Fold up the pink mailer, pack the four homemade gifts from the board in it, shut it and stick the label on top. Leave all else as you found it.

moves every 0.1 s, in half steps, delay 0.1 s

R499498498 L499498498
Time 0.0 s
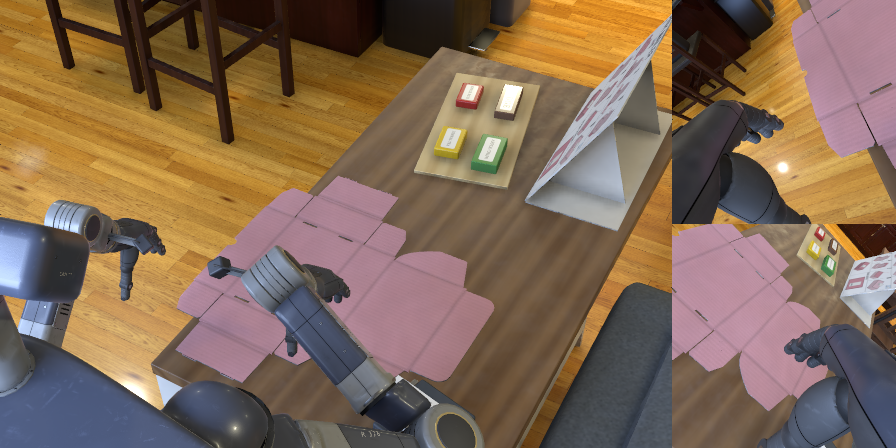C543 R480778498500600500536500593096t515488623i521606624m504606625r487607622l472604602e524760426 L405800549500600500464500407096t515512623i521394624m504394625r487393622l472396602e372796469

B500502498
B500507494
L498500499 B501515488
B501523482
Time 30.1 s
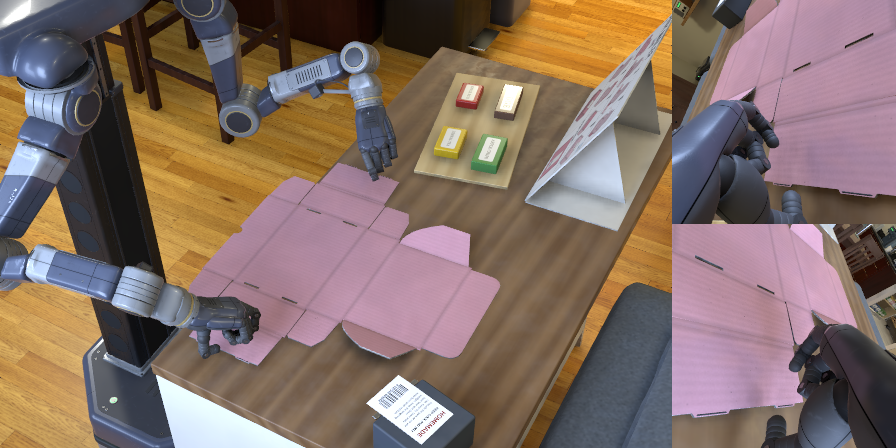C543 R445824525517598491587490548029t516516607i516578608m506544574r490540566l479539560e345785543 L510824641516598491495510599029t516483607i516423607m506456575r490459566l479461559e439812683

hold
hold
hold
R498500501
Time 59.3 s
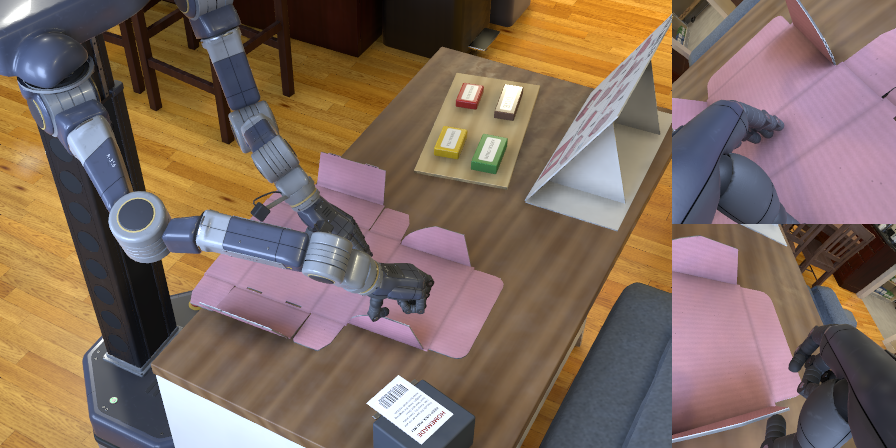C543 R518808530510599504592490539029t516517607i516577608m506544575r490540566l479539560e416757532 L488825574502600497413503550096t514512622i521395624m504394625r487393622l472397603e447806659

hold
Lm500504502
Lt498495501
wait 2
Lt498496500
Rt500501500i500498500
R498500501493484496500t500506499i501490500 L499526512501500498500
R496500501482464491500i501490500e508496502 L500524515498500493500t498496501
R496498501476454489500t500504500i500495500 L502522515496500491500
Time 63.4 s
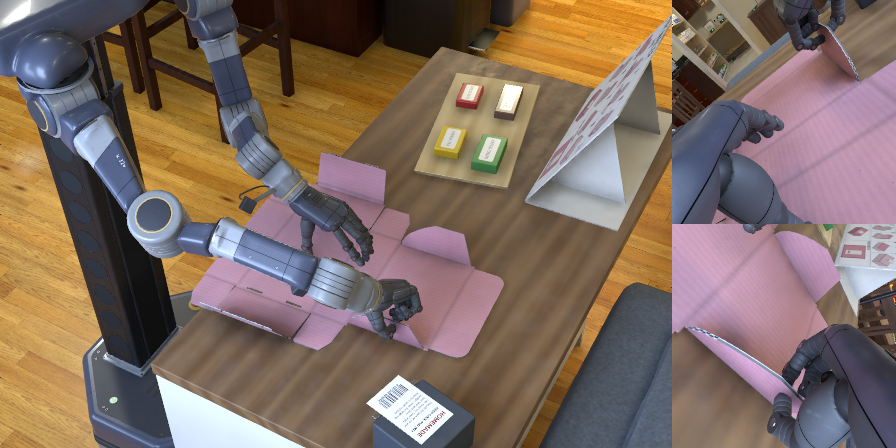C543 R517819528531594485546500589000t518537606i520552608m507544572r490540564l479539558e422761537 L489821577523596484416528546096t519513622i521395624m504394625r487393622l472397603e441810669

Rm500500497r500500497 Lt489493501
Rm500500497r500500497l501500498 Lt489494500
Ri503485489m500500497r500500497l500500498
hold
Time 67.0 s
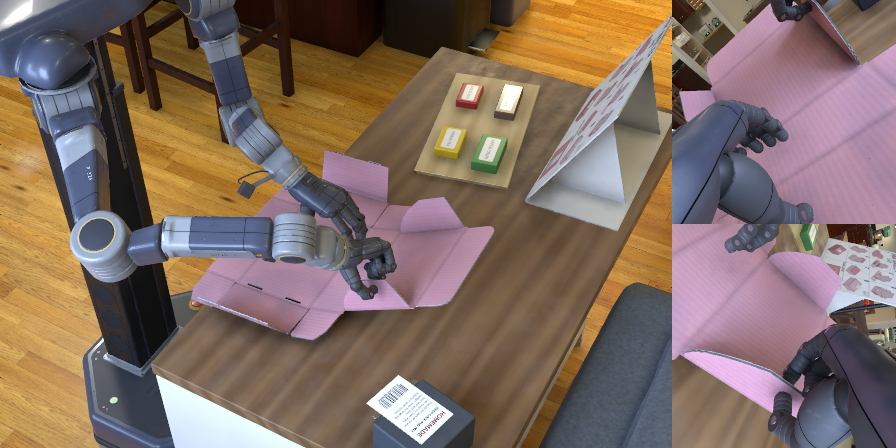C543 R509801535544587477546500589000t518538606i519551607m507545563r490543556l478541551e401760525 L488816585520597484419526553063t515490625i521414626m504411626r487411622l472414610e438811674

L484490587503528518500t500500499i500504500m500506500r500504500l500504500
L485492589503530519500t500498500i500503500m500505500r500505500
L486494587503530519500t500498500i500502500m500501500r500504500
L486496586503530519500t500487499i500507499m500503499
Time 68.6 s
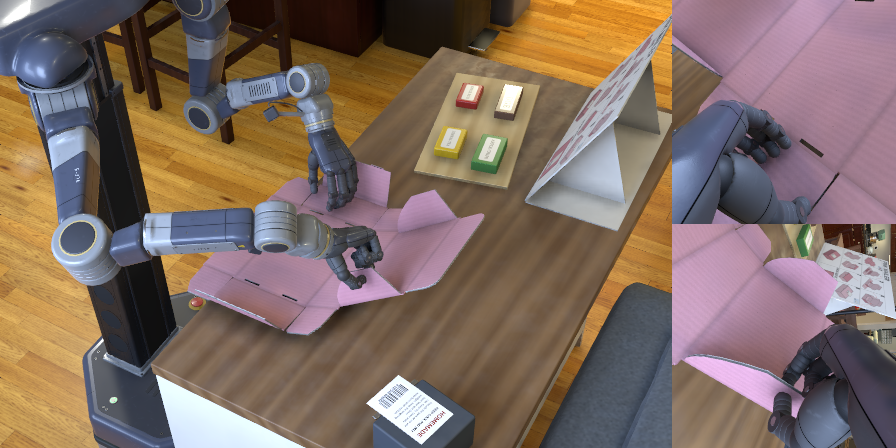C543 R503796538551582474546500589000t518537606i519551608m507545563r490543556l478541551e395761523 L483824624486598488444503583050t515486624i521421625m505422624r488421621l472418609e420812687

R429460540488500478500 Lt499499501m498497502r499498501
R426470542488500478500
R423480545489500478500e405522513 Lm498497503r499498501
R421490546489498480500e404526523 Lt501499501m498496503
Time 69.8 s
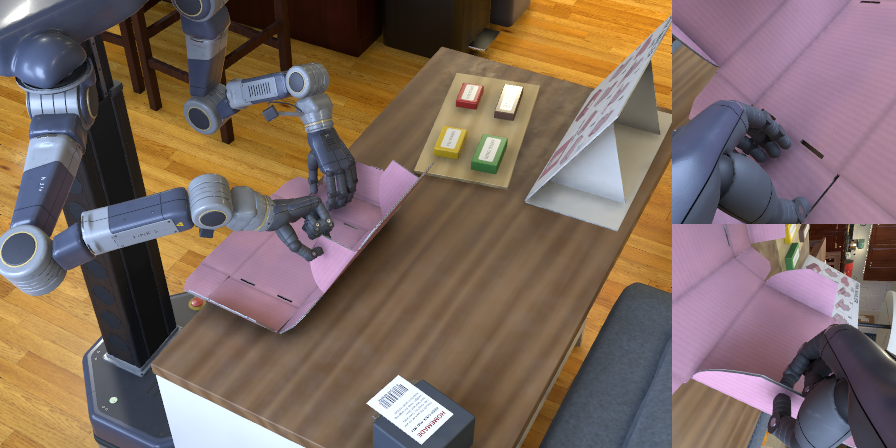C543 R489788544563571468546500589000t518536607i519550607m507545562r490543556l478541551e372765522 L483824623486598488444502583049t514486625i521421625m504422625r487419622l472418609e421813687

R569526469509500519500e583480500 Lr500501500
R535512487
R509500498500500500500 Lt503499500m497493503
Lr500501500
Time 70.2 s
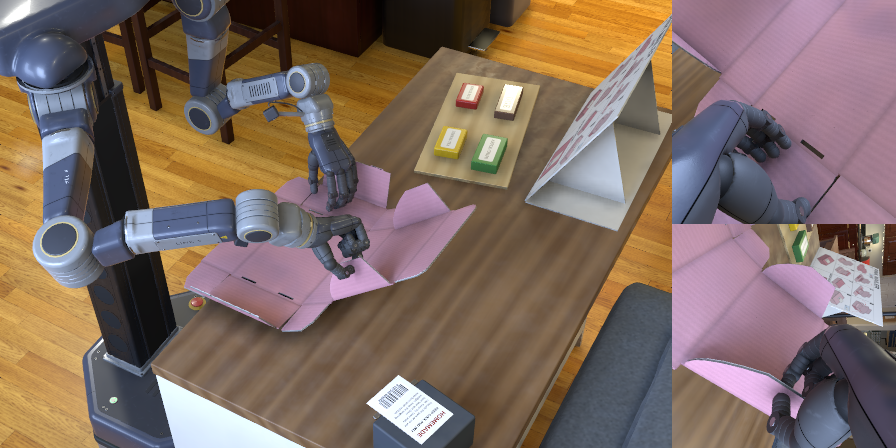C543 R500793539554580472546500589000t518536607i519550607m507545562r490543556l478541551e388760521 L483824623486598488444502583050t515486624i521421625m504422625r488419622l472418609e421813687

Lm497492503
R504500501
Rt501513492i502491494 Lt503499501m498492503
Rt501511496i501494500m500498503r500500501
Rt503497510i498512515m499498522r500495511l502497505 Lm498491503
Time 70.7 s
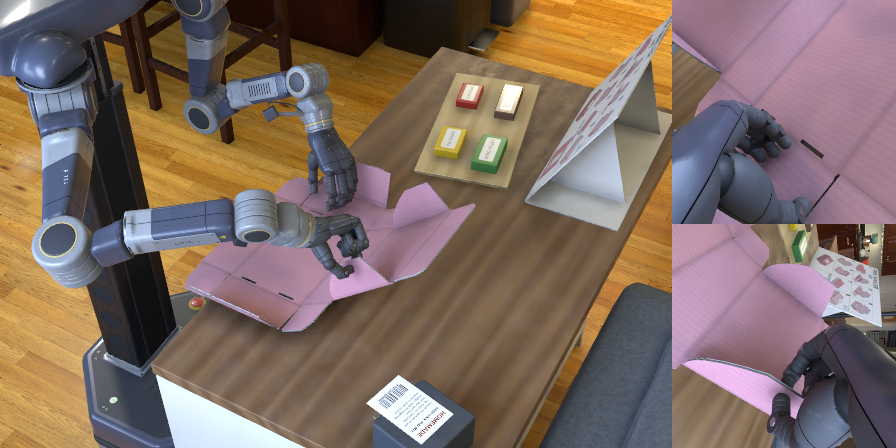C543 R500793539554579472546500589000t518537607i520550608m507544563r490543556l478541551e388760521 L483824624486598488444503583049t515486624i521421625m504422625r487420622l472418609e420813687

Rt498473518i499538519m498515550r499500541l503494525 Lr500501500
Rt496458515i499546513m497548556r495538563l500511550
Rt496459505i503537502m498563538r496566552l494550550 Lt503499500
Rt498476498i503518498m499548513r498563523l491564527
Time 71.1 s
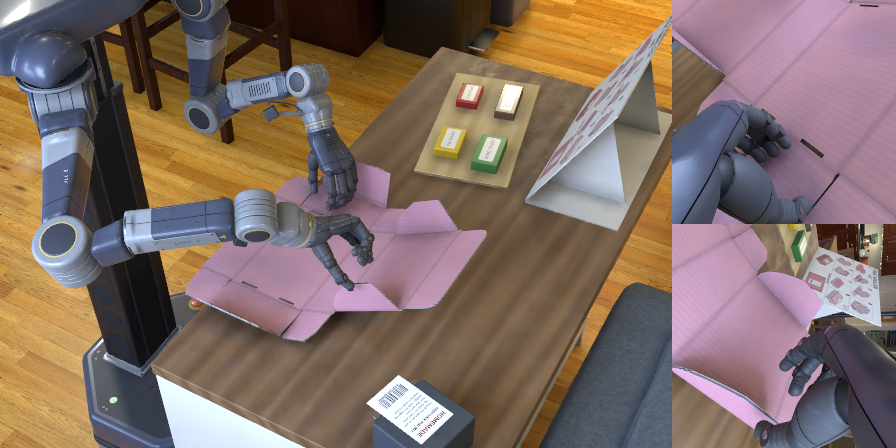C543 R500793539554579472546500589061t516505626i518591627m504571621r488557613l479540591e388760521 L483824624486598488444502583049t515485625i521421625m504421625r488420622l472418609e421813687

Rt499489497i502508498m500520501r501527502 Lm498491503
Ri501505499m500507499r501511498l498522494 Lm498491504r500501500
Rt500499500i500502499m500500499r501503499l500503499 Lm498490504
R486476506507508510500t500515502i500488501m500491500r500494499l501488504
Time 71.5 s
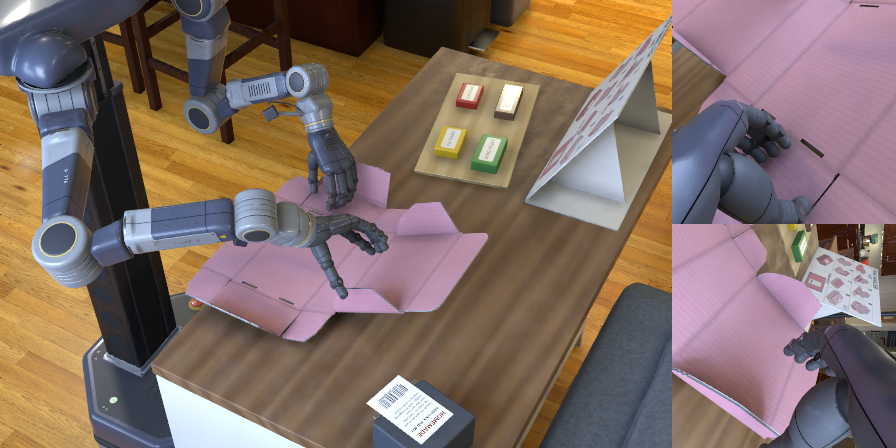C543 R500793539554579472546500589096t515489623i521605625m504605625r487604622l472600604e388760521 L483824624487598488444503583049t515486624i521421625m504421625r488420622l472418609e420813687

R459440513517520528500t500518502i500485501m500488500r500489499l500496502 Lt503499501
R454430510527530537500i500487500m500487500r500489500l500495503 Lr500499500
R465444499533534536500t500509500i500491500m500488500r500488500l500495501e501442490
R487470480541538532500t500504500i500496500m500495500r500495500e509464496 Lm497489503
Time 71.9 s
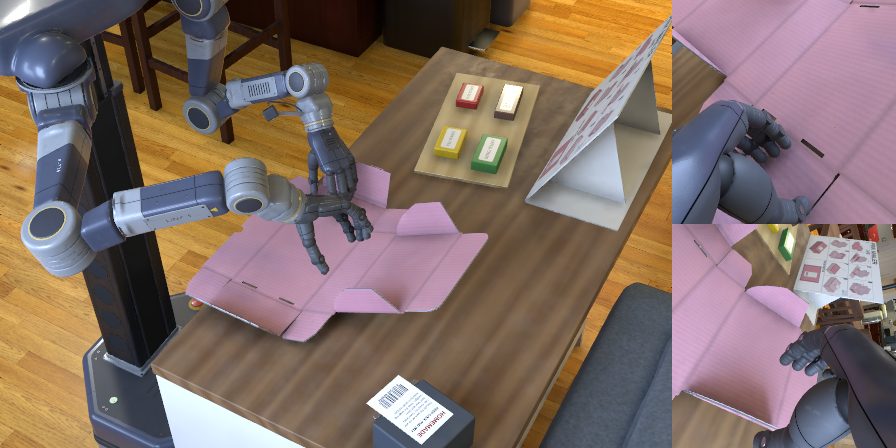C543 R490780541529594480563497577067t515507625i521587625m504590625r488591622l472591608e387748518 L483824624487598487444503583049t515485625i521421625m504421625r488420622l472418609e420813687

R507496460546542529500t500503500i500497500m500495500r500496500l500496501e520488502 Lt503500500
R516510450548544528500t500503500m501500500r500497500e524500505
R519514447548546528500t501512499i500494500m500497500
R518520449547546524500t500502500i500498500m500499500 Lt503500500
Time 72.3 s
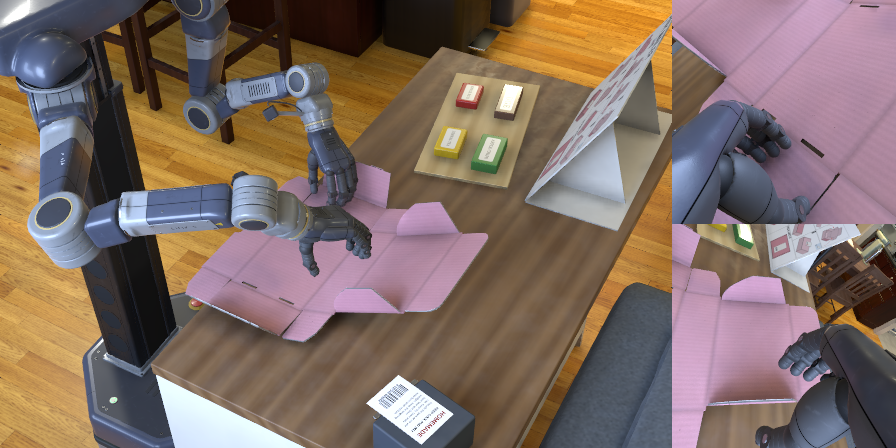C543 R491781531505599511587490549058t515512625i521584625m504586625r488586622l472587609e393747519 L483824624487598487444503583049t515486624i521421625m504421625r488420622l472418609e420812687

R519524453548546520500t500497500i500501500m500498500
R523530456548548513500 Lm497488503
R525540461545550509500
R528548466545552502500e492544508
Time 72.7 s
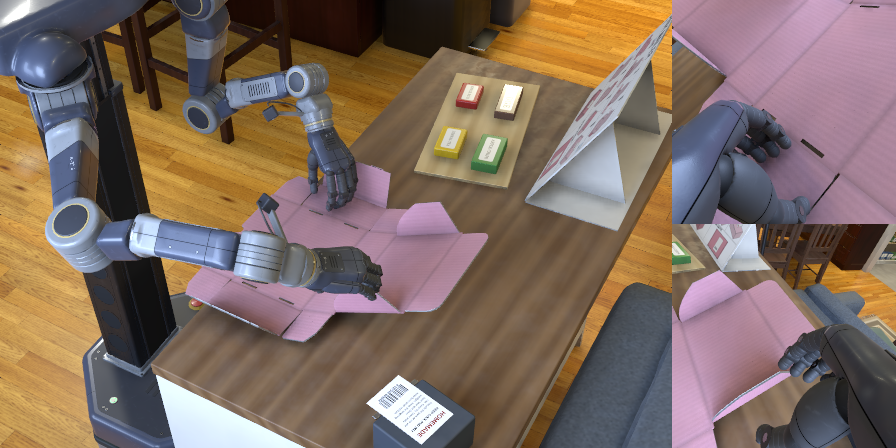C543 R494786524504591542598489515059t515510625i521584625m504585625r488585622l472587609e396751521 L483824624487598487444503583049t515486624i521421625m504421625r488420622l472418609e420812687

R530552473545552496500e483554510
R531558478541554493500e477566514
R536564481540556492500e476568520 Lm497487504
R544574492527558491500e477564523
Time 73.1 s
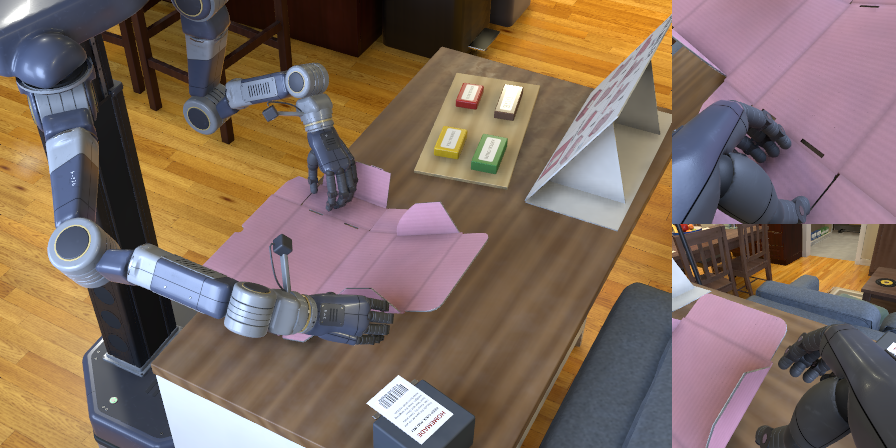C543 R502797518528572564595489471060t515510625i521584625m504584625r488585622l472587609e393763523 L483824624487598487444503583049t515486624i521421625m504421625r488420622l472418609e420813687

R552584508512560493500
R544562514503546497500
R522526510499520498500 Lt504500501
hold
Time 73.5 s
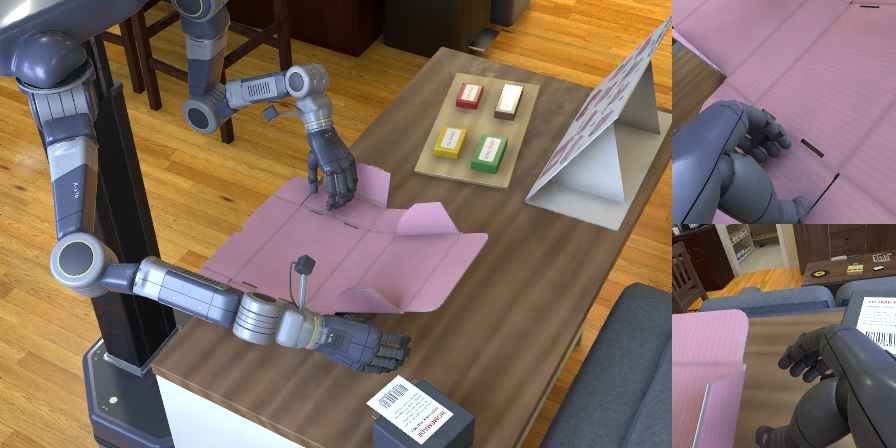C543 R512811519553564556577490437060t515510625i521584625m504584625r488585622l472587609e390774528 L483824624487598487444503583049t515486624i521421625m504421625r488420622l472418609e420813687

Lm497486503
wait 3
R504502501
Lt503501500
Lm497486503
hold
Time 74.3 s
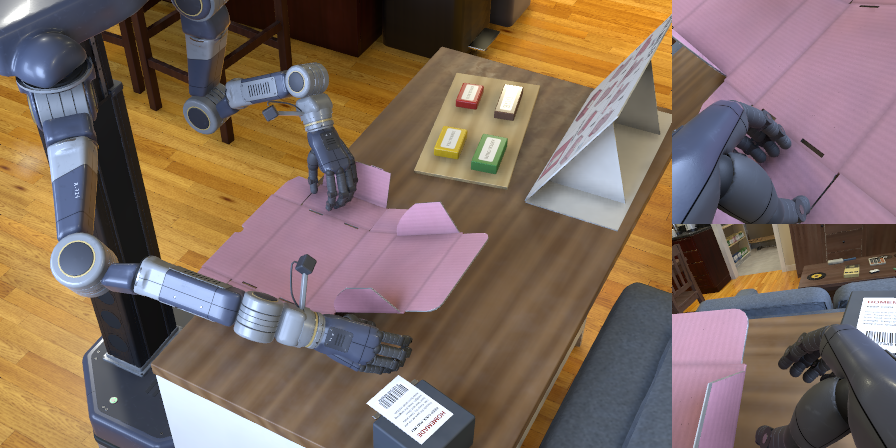C543 R512811519554564555577489437060t515510625i521584625m504584625r488585622l472587609e390775528 L483824624487598487444503583049t515485624i521421625m504421625r488420622l472418609e420813687

Lt503502501
R504506501503502497500
R508528508519504483500 Lm497485503
R512548516533506472500
R517546530527506476500
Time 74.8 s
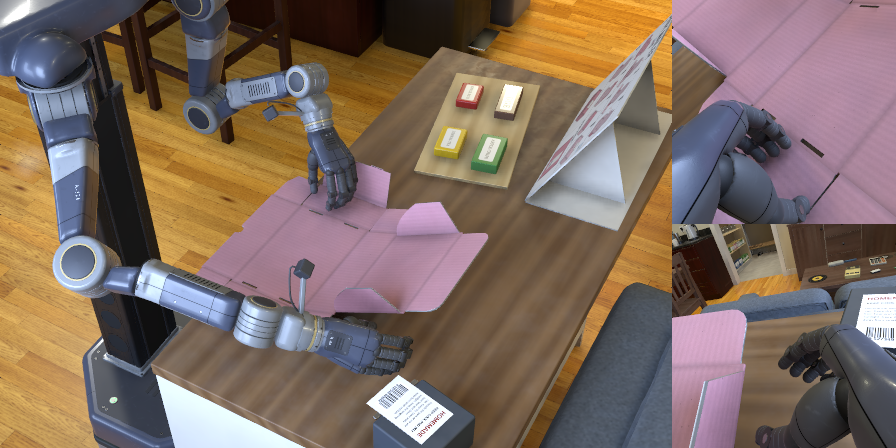C543 R513815520560553560575489435060t515510625i521584625m504584625r488585622l472587609e392786536 L483824624487598488444503583049t515485625i521421625m504421625r488420622l472418609e420813687

R520522539514504485500
R514490539505500495500
R502468532501498502500e478488481
R489452524499496504500e466474466
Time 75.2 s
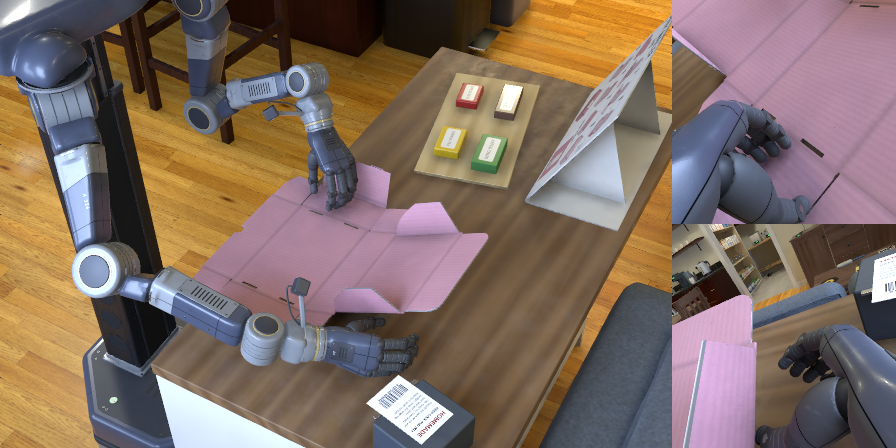C543 R516816528565541564573490432060t515510625i521584625m504584625r488585622l472587609e391789539 L483824624486598488444503583049t515485625i521421625m504421625r488420622l472418609e420813687

R480446521499494504500 Lt503503500
R473448524498494506500
R465454528498492508500 Lm497485504
R452466538497490510500
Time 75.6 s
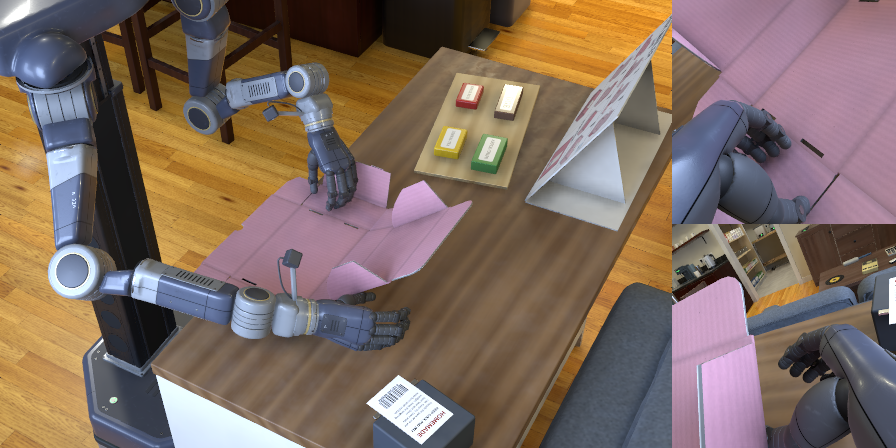C543 R510805533561544566576491435059t515510625i521584625m504584625r488585622l472587609e382782531 L483824624487598487444503583049t515485624i521421625m504421625r488420622l472418609e420813687

R440482545497488512500e441462473 Lm497484504
R437502549497486512500t500498499e442472484 Lt504503501
R437520549497486512500e447486496
R443538548495486511500t500496499e455498504
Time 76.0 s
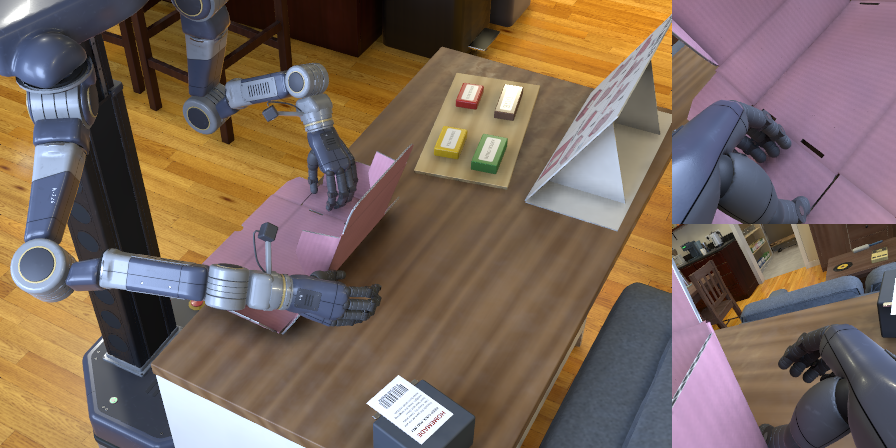C543 R497802541553550569581495441058t515512625i521584625m504584625r488585622l472587609e372776528 L483824624487598487444503583049t515486624i521421625m504421625r488420622l472418609e420813687

R448546546490486512500
R450544546480482511500t500495500 Lm497483503
R450538544472480511500
R458532538473484509500t498496500
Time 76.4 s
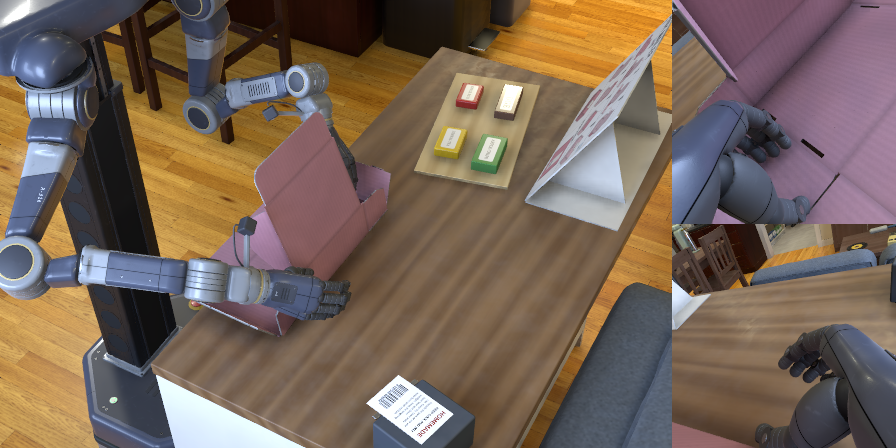C543 R484811551540560569587498451059t517510624i521584625m504584625r488585622l472587609e363775528 L483824624487598487444503583049t515485625i521421625m504421625r488420622l472418609e420813687

R474524526478488506500t497496500e491472487
R503502497488490505500t496495500e513476485
R528486468492490506500 Lt503505500
R537484450485484508500t495494500
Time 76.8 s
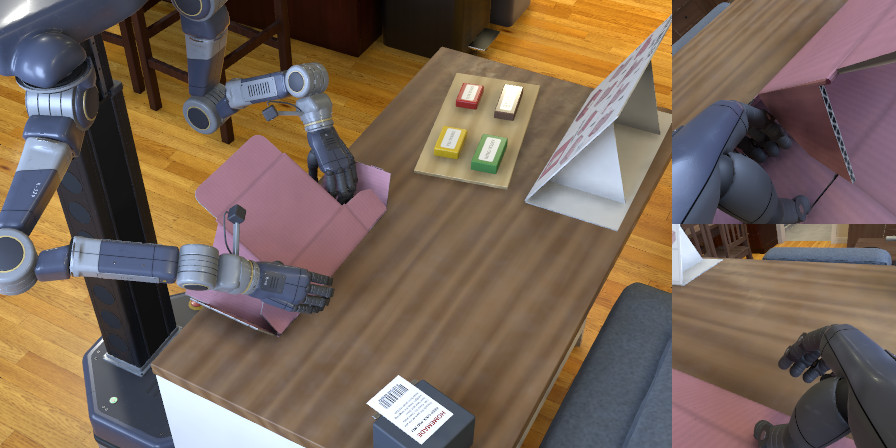C543 R478815555530572562592495461058t518511624i521584625m504584625r488585622l472587609e362769525 L483824624487598487444503583049t515485625i521421625m504420625r488420622l472418609e420813687

R532492445478476512500
R524504444474470511500
R522514444472466511500t499499500
R524532444471466508500
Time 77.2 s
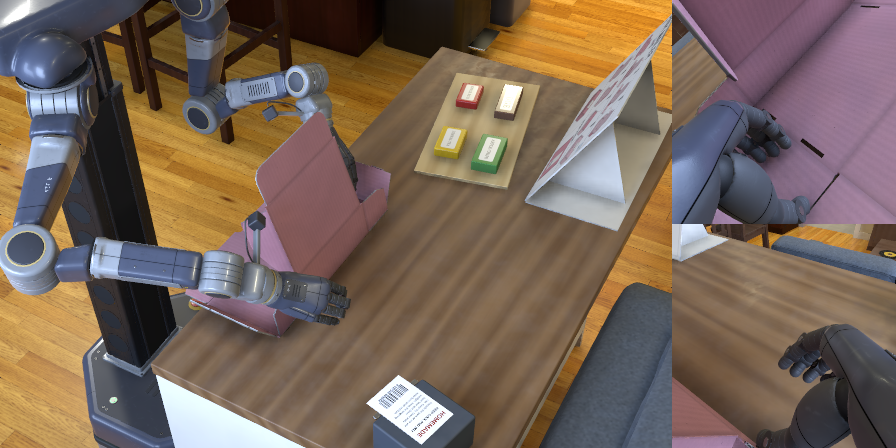C543 R483814541511584552598499481063t513506624i521584625m504584625r488585622l472587609e377764522 L483824624487598487444504583049t515485624i521421625m504421625r488420622l472418609e420813687

R526540451474472503500t502502500
R518528474487486503500t502503500 Lm496483503
R508510494496496501500e511494499 Lt504505501
hold
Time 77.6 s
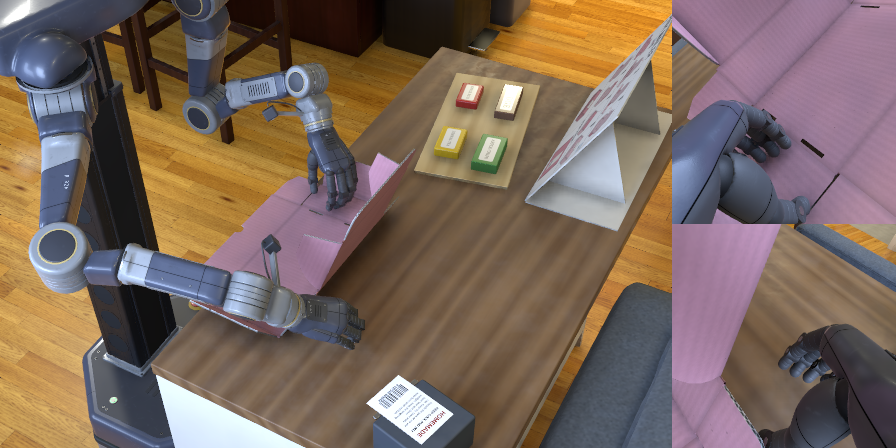C543 R487821533501591541600500498061t514508624i521584625m504584625r488585622l472587609e385764522 L483824624487598487444503583050t515486624i521421625m504421625r488420622l472418609e420813687

R502500501
R498500501 Lm497482503
R479502507500502500500
R463500513499504498500t501500500
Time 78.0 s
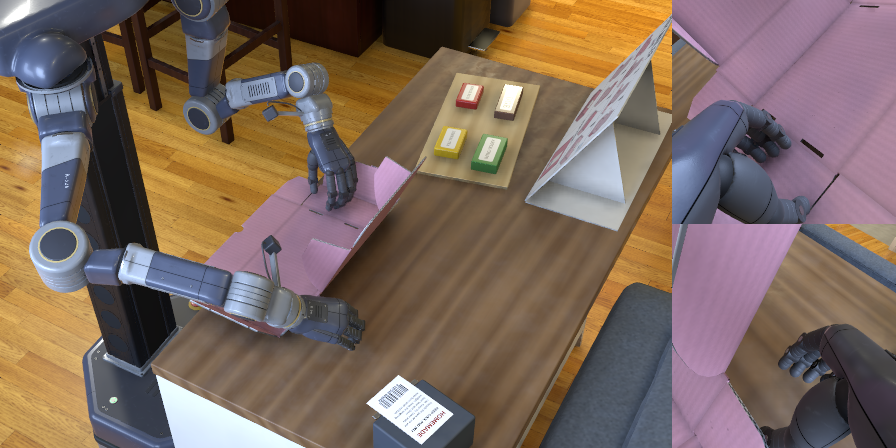C543 R486821533501591541600500498060t514509624i521584625m504584625r488585622l472587609e385764522 L483824624487598487444503583049t515485624i521421625m504421625r488420622l472418609e420813687

R460490518499504496500
R461480522500508492500
R461472529498520485500e416490504 Lt504506500
R466470534497530482500
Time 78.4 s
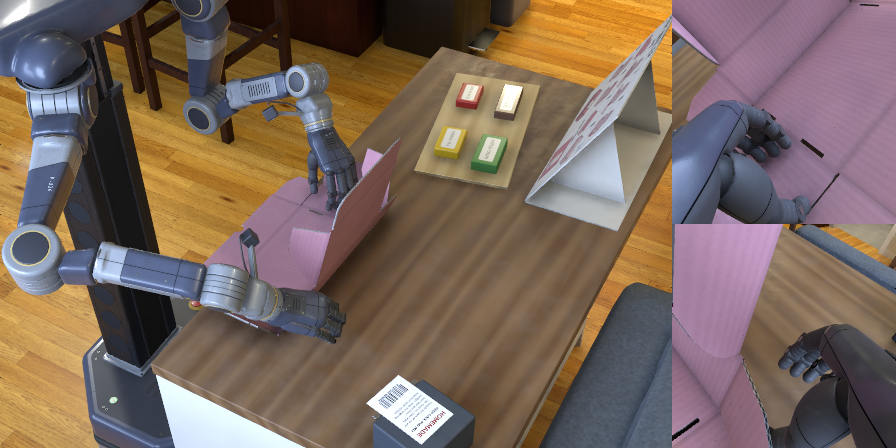C543 R478818536507591540600496493060t515510624i521584625m504584625r488585622l472587609e372764522 L483824624487598487444503583049t515485624i521421625m504421625r488420622l472418609e420813687

R478472533496532484500 Lm497481503
R493478531497530487500
R502482532501530488500e470530519
R512488532512538487500e474596547
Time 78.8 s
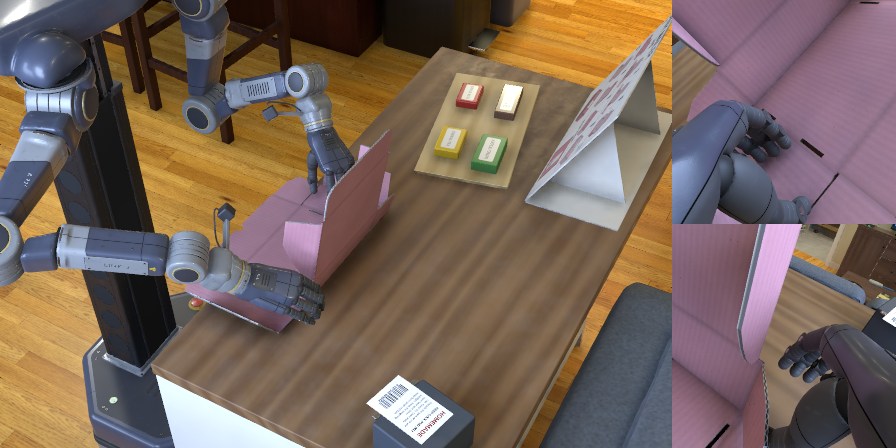C543 R473812543529590533593482469060t514510624i521584625m504584625r488585622l472587609e356763524 L483824624487598487444504583050t516486624i521421625m504421625r488420622l472418609e420813688

R522492533522546488500t502499501e488634573 Lt503505501
R528504526528548487500e506638591
R533518522532548488500
R539532517532542488500t502498500
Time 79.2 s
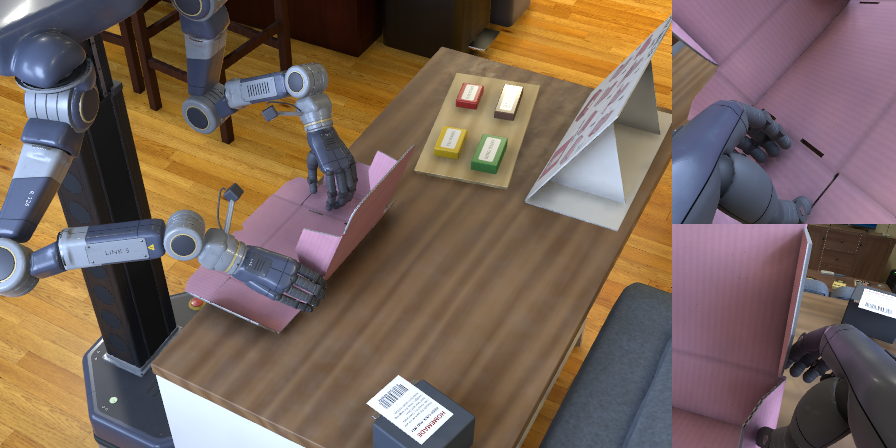C543 R476810549547581534578480441061t514509625i521585625m504584625r488585622l472587609e355784537 L483824624487598487444504583050t516486624i521421625m504420625r488420622l472418609e420813687

R542540514530534488500t501504500i500497500m500498500r500496500l500498500
R530534511519520493500t501511499i500494500m500497500r500494500l500496500
R511516505t501518498i500491499m500495499r500501500l500501500 Lt502505501m497482503
R476504506491492502500t500510499i500495500m500498500r500497500l500497500
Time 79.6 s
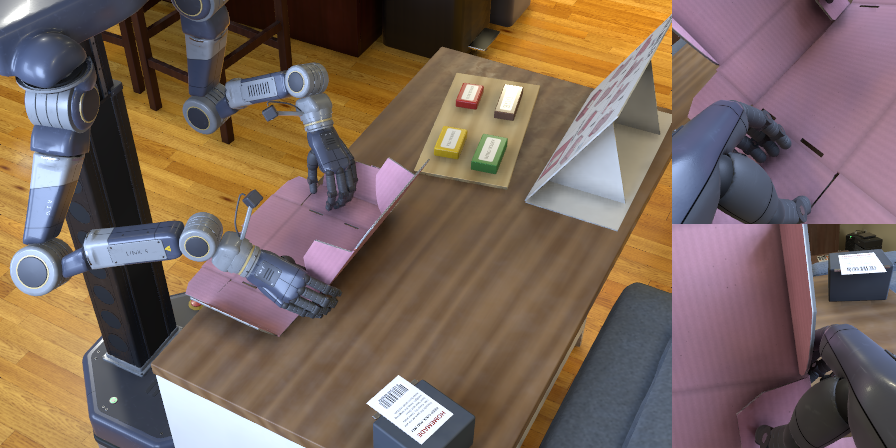C543 R484816552562569536559489420052t516514625i521581625m504582625r488581622l472584609e360802557 L483824624487598487444503583050t516486624i521421625m504420625r488420622l472418609e420813687

R436498513479478507500t499506500i500494500m500494500r500493500l500492500e431456466
R421486499476472510500t499499500i500495500m500494500r500489500l500489500e418418429
R427470478476470512500t500499500r500491500l500492500e428384407
R441450467472466513500i500496500m500496500r500494500l500494500e446374412 Lt501506500m497483503
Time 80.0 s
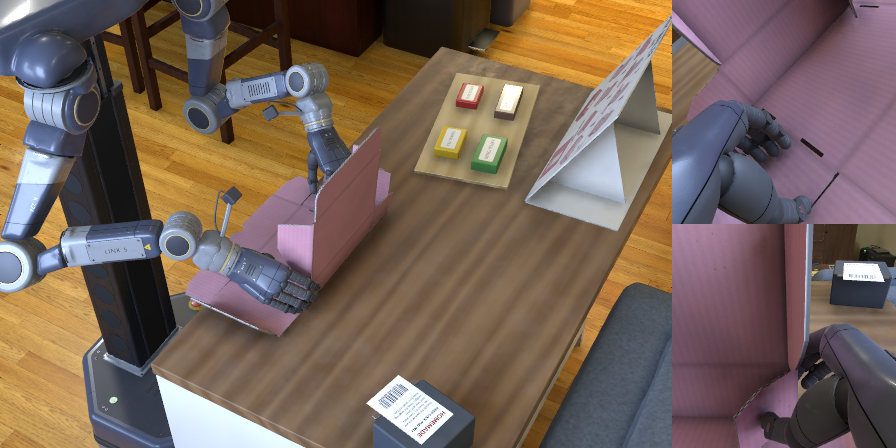C543 R472814553555576535569482430039t515522624i521576625m504577625r488575622l472577610e348793549 L483824624487598487444503583050t516485625i521421625m504420625r488420622l472418609e420813687

R451434468466464511500t500495500i500502500m500502500r500503500l500505500e459362422
R465442476469470508500t500488500i500511500m500510500r500513500l500513500e473374441
R486470490484484504500
Rr500509500l500508499
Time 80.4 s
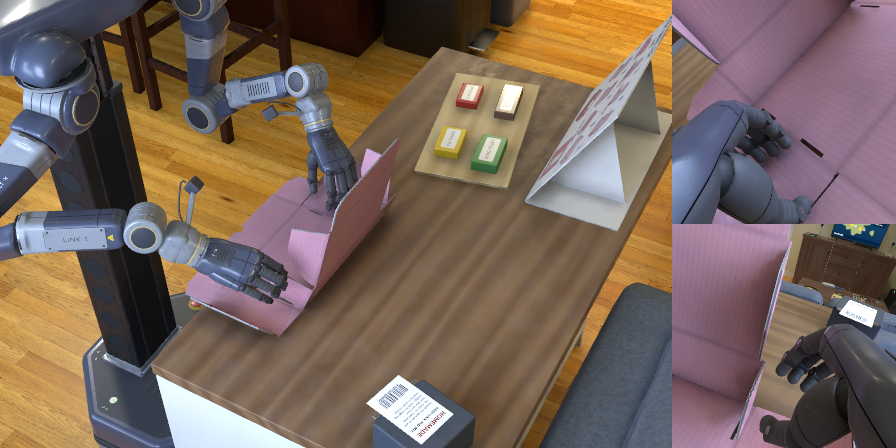C543 R459802546541587527585474455046t515517624i521578625m504577625r488575622l472579610e339765532 L483824624487598487444503583050t515486624i521421625m504420625r488420622l472418609e420812687

Lt501506500
Lm498483503
hold
hold
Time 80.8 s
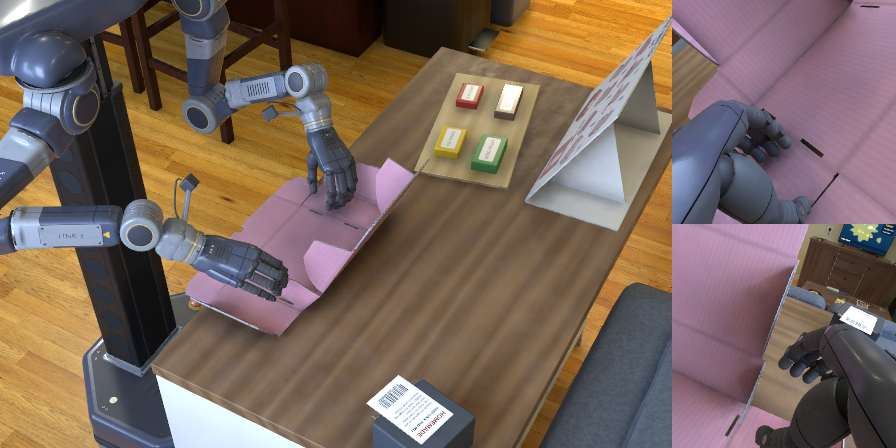C543 R459801546540587527586474457060t515509624i521584625m504584625r487584622l472587609e339762532 L483824624487598487444504583050t516486624i521421625m504420625r488420622l472418609e420813688

R505502497 Lt500505501
hold
hold
R506502502 Lm498484503
hold
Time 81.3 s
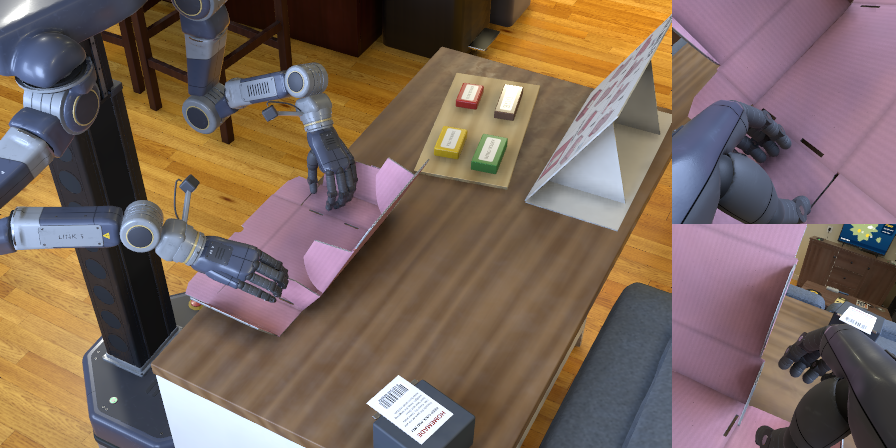C543 R459801545540587527586474456060t515509624i521584625m504584625r487584622l472587609e339762531 L483824624487598487444503583050t515485624i521421625m504420625r488420622l472418609e420813687

hold
L503534503t499505500 B499500500
L506534500 B497500500
L509534498 B495500500
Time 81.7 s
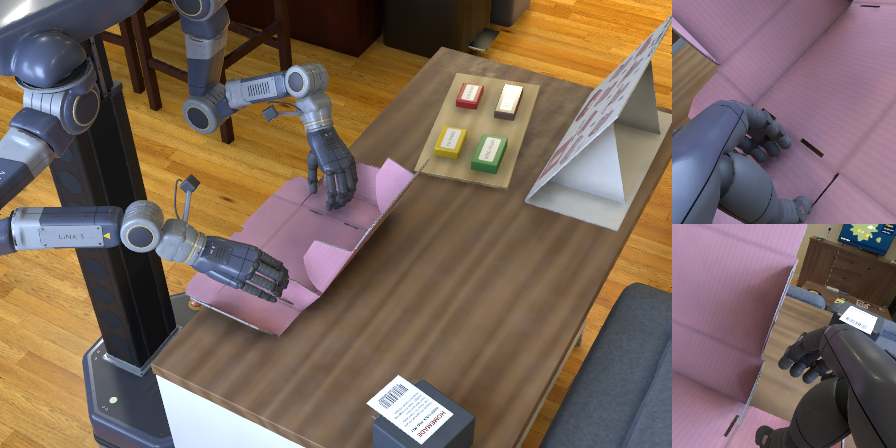C543 R459802545540587527586474456060t515509624i521584625m504584625r487584622l472587609e339762531 L483824624487598487444503583050t516486624i521421625m504420625r488420622l472418609e420813687

L514534496 B493500500
L516534494 B491501500
L519534493m498483504 B489501500
L521534491 B488501500
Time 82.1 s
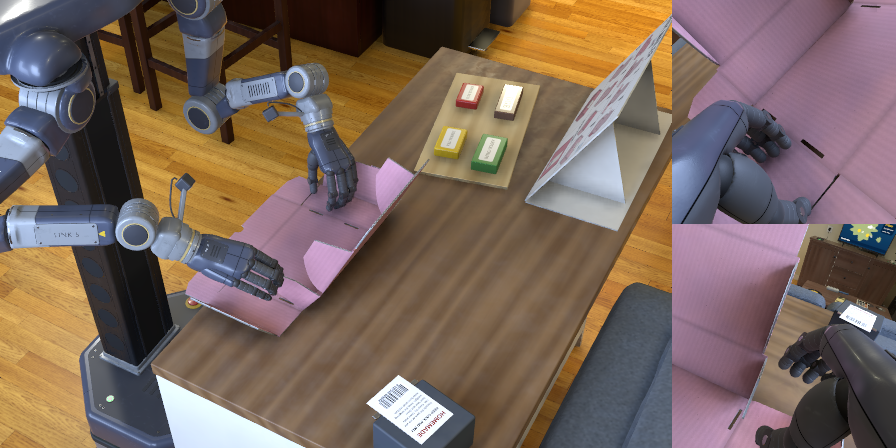C543 R456802547540587527586474456060t515509624i521584625m504584625r487584622l472587609e335762534 L483824624487598487444503583050t516486624i521421625m504421625r488420622l472418609e420813688

L524534490t498503501 B487500500
L526534489 B486500500
L527534487 B485501500
L527534485t498503500m497483503 B485501500
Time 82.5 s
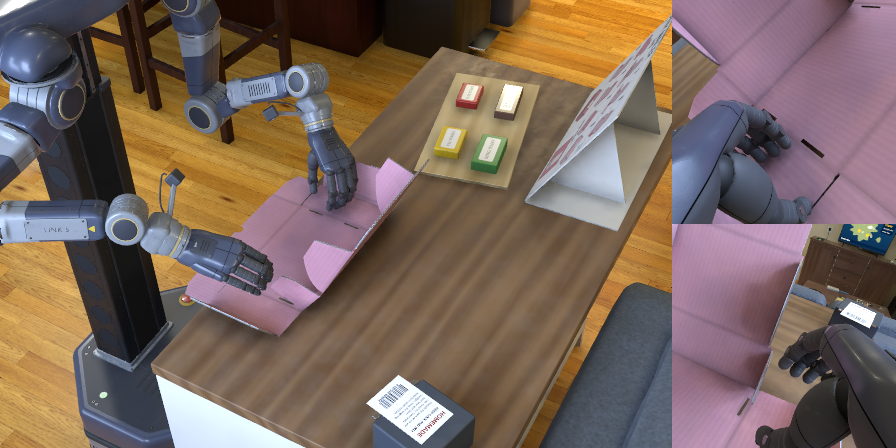C543 R451801550540587527586474456060t515509624i521584625m504584625r487584622l472587609e330762537 L483824624487598487444503582050t516486625i521421625m504421625r488420622l472418609e421813688

L528534487 B485501500
L528534487m497482503 B485501500
L528534487 B485501500
L526534489t498502500 B486500500
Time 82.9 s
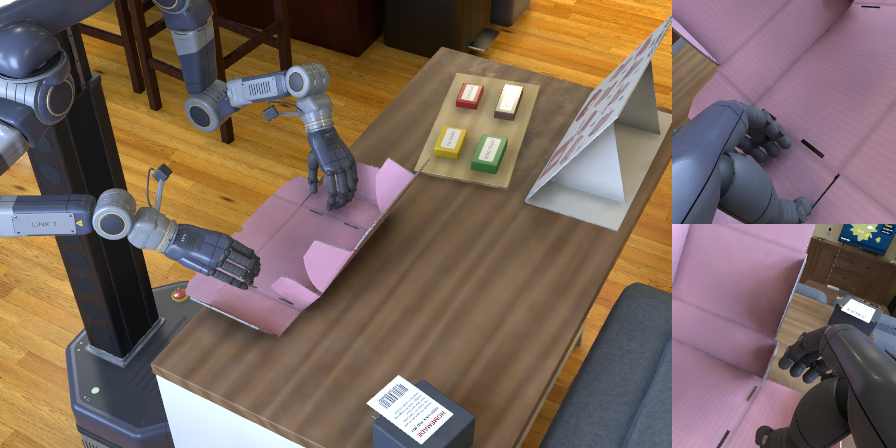C543 R445801554540587527586474456060t515509624i521584625m504584625r487584622l472587609e324762540 L483824624487598487444503583050t516486625i521421625m504421625r488420622l472418609e421812689

L524534490 B487500500
L522534489t498502500 B489501500
L519534491 B490501499
L518534495t498502500m498482503 B492500499
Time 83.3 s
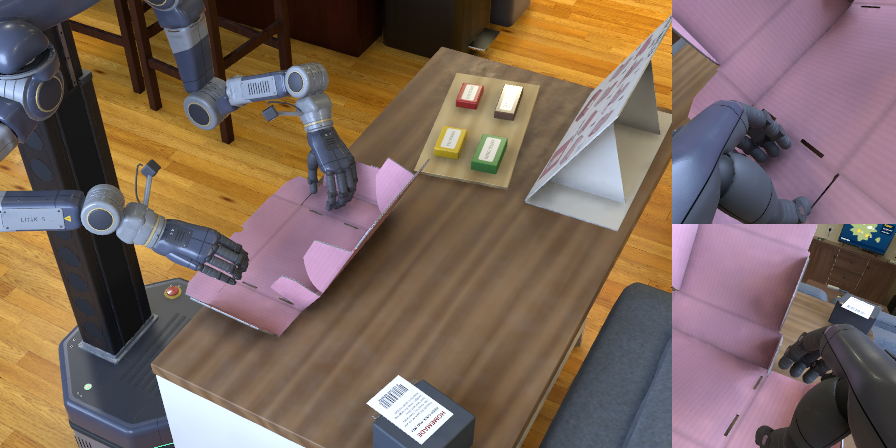C543 R440801557541587527586474456060t515509624i521584625m504584625r487584622l472587609e319762543 L483824624487598487444503583050t515486624i521421625m504421625r488420622l472418609e421811690

L514534496 B494500500
L509534496 B496500500
hold
hold
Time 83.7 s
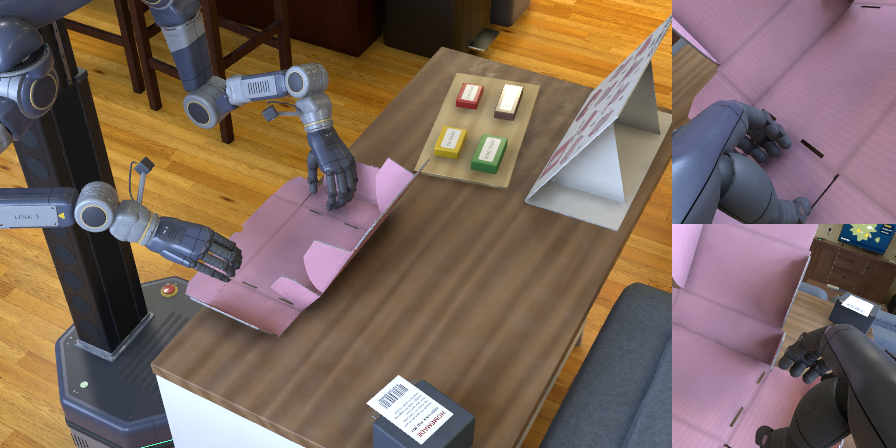C543 R438801558541587527586474456060t515509624i521584625m504584625r487584622l472587609e318762544 L483824624487598487444503582050t515486624i521421625m504421625r488420622l472418609e421811690

hold
Re499508504 L506504500500500500500m498481503
Re498534516 Lt498501500
Re498556529 Lt500499500
